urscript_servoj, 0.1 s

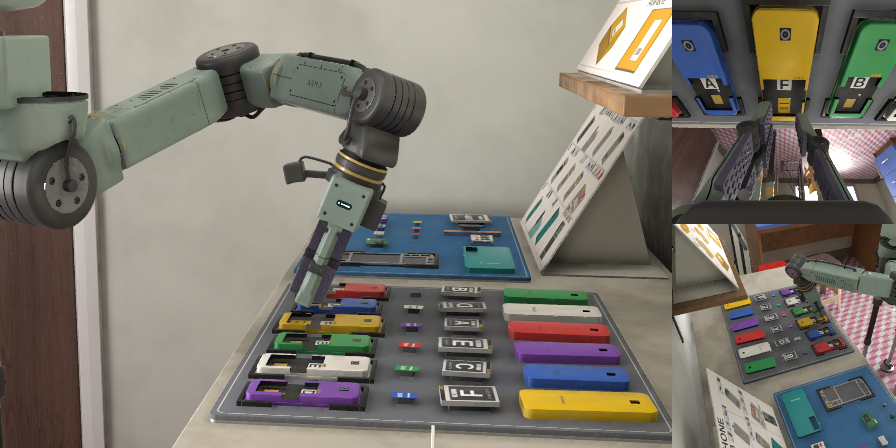R joints -55 108 85 116 -126 -99 -55, 560 -28 59, -37 5 -93, -13 -99 0, 25. Torso joints 588. Base. Camera 551 -1239 369, 3 98 -19, 100 -3 1
servoj([-0.9593, 1.8784, 1.4870, 2.0307, -2.1982, -1.7351, -0.9648])
rq_move(203)
set_torso([0.588])
set_base([0.000, 0.000, 0.0000])

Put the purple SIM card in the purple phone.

servoj([-0.8896, 1.8662, 1.5120, 1.8993, -2.1566, -1.7507, -0.9420])
set_base([0.000, 0.000, -0.0001])
